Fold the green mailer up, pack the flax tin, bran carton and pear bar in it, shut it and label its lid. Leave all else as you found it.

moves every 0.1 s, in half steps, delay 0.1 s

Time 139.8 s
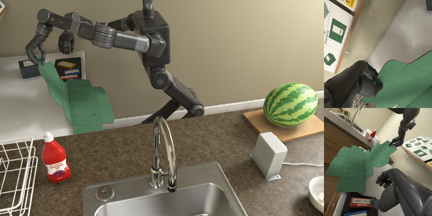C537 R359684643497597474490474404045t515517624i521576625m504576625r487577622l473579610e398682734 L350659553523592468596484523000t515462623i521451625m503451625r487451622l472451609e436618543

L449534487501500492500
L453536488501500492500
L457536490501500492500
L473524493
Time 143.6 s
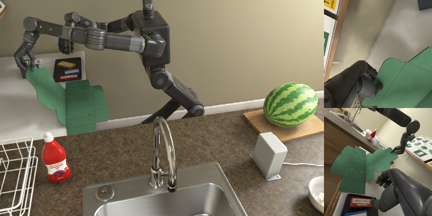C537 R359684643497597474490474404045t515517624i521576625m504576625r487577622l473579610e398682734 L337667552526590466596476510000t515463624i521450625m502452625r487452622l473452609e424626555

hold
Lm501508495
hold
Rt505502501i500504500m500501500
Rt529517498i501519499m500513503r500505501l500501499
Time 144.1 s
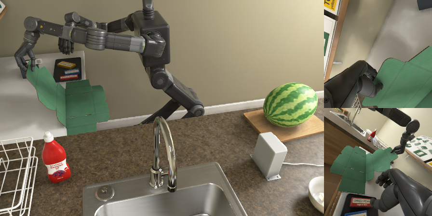C537 R359684644497597474490474404045t515517624i521577625m504576625r487577622l473579610e398682734 L337667552526590465597476510000t516462623i521450625m504451625r487452622l473452609e424626555

Rt549538486i503542491m499539500r499517501l497509498
Rt547557468i505556476m500560488r497548491l493523493
Rt519564456i505544474m500557476r496552483l490533485
Rt491552462i503521484m501535478r497539481l491531480
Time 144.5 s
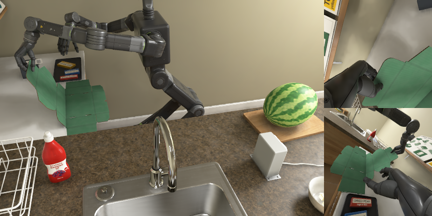C537 R359684644497597474490474404050t571563604i525629611m504628621r485612619l468596605e398682734 L337667552526590465597476510000t516462623i521450625m504451625r487452622l473452609e424626555

Rt488528479i501508492l495519485
Rt488512492i500504496m500505495r499509492l498509491
Rt494504499m500503497r499507494l499504496
Ri500501499r500505495 Lt501484494i498512494m500504497r501503498
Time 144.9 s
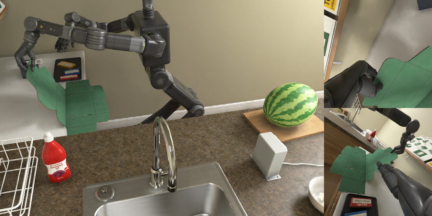C537 R359684644497597474490474404030t559603574i527643597m504652603r483641602l461621587e398682734 L337667552526590465597476510000t516462623i521450625m504451625r487452622l473452609e424626555

Rr500503497 Lt501500500i500501500m500501500r500501500
Rt501500500 Lt500501500i501499500m500499500r500499500l500499500
Rt499500500 Lt500502500i501499500m500499500r500498500l500498500
Rt500499500 Li500498499m500498499r500497500l500497500
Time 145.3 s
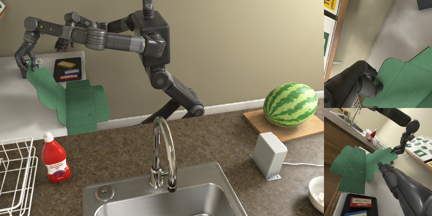C537 R359684644497597474490474404030t557604574i527644597m504654602r482645597l460623586e398682734 L337667552526590465597476510000t516464624i521448625m504450626r487451622l473452609e424626555

Rt497501500 Lt500502500i500498500m500497500r500497500l500496500
Rt500501500 Lt500508500i501487501m500488500r500490500l499488501
Lt500514500i500484500m500484500r500484500l500484501
Lt500517501i500483500m500482500r500482500l500479500
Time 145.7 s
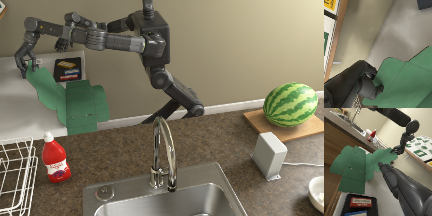C537 R359684643497597474490474404030t555604574i527644597m504654602r482645597l460623586e398682734 L337667552526590465597476510014t515470624i522440626m504442625r487443622l473443610e424626554

Rt499500500 Lt500517500i499483499m500485500r501483500l500480500
Rt499500500 Lt500517500i500482500m500483500r501482500l499479499
Lt500516500i500483500m500482500r501486500l500482498
Lt500510500r500486499
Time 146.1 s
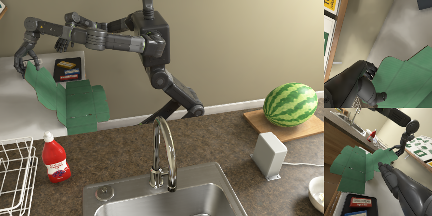C537 R359684643497597474490474404030t555604574i527644597m504654602r482645597l460623586e398682734 L337667552526590465597476510058t515491624i521417625m504420625r488420622l472416610e424626554

Lt500503500
hold
hold
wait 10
L505490485
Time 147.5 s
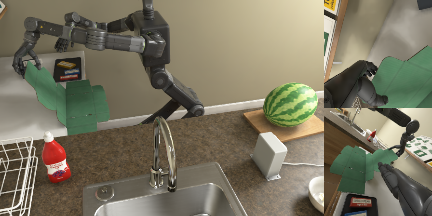C537 R359684643497597474490474404030t555604574i527644597m504654602r482645597l460623586e398682734 L337667552526590465597476510072t515497624i521410625m504410625r488409621l473408608e424626554

L508474459
R493518495500494500500 L516464434502500502500e516484482
R478554484502486500500 L526464419506498503500
R466584477502478500500 L535468408509498507500
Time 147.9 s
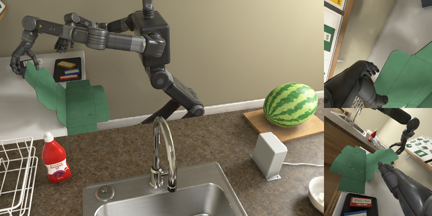C537 R358686643498597474492474404030t555604574i527644597m504654602r482645597l460623586e398682734 L339663544526590466597476510072t515497624i521410625m504410625r488409621l473408608e426625553

R459596474502476500500 L541474402511498509500
R459596474502476500500 L546476397513498511500
R459598474502476500500 L554478396513496511500
R470574481500480502500 L563486402515498511500
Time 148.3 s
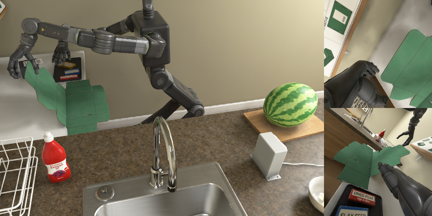C537 R350705638503597476508475403030t555604574i527644597m504654602r482645597l460623586e397688725 L346658524521594474598481509072t515497624i521410625m504410625r488409621l473408608e435624541

R485540489 L572498411515504511500e576518428
L583516426517510510500e591524425
L593532445517514510500
R502498504 L599544460517518508500
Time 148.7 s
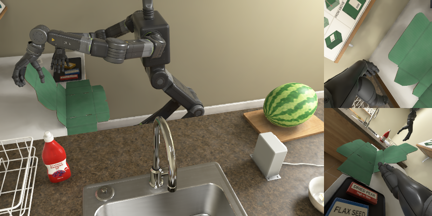C537 R347713636504597476515476404030t555604574i527644597m504654602r482645597l460623586e396689718 L360660508513598483599487504072t515497624i521410625m504410625r488409621l473408608e450627526

L600550470515520509500
L598554477515520507500
L596556479515520507500
L593564483515520505500
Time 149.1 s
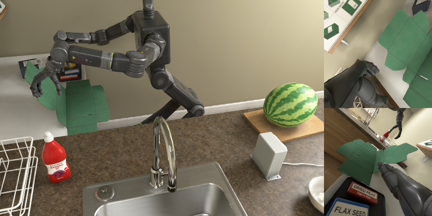C537 R347713636503597476514476404030t555604574i527644597m504654602r482645597l460623586e396689718 L379670502506600492599493490072t515497624i521410625m504410625r488409621l473408608e472637514

L588570492513516505500
L581580502508512503500
L571586511
L564590518502504500500
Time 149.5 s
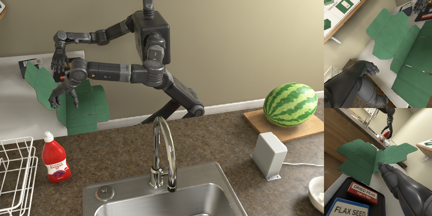C537 R347713636503597476514476404030t555604574i527644597m504654602r482645597l460623586e396689718 L396685501502600499598497479072t515497624i521410625m504410625r488409621l473408608e491646510

L558592521
L558594523500502500500
L558594523500502500500
L548572520
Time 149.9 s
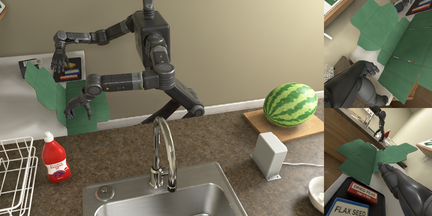C537 R347713636503597476514476404030t555604574i527644597m504654602r482645597l460623586e396689718 L408704504502600499597497478072t515497624i521410625m504410625r488409621l473408608e504650511

L527540511
hold
hold
hold
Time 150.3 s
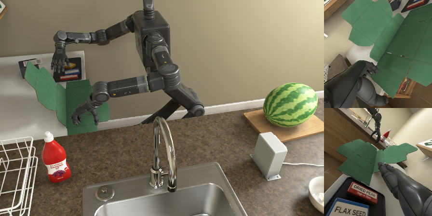C537 R347713636503597476514476404030t555604574i527644597m504654602r482645597l460623586e396689718 L412712506502600499597498477072t515497624i521410625m504410625r488409621l473408608e510651512

hold
B501500500
B509500499
B522499499
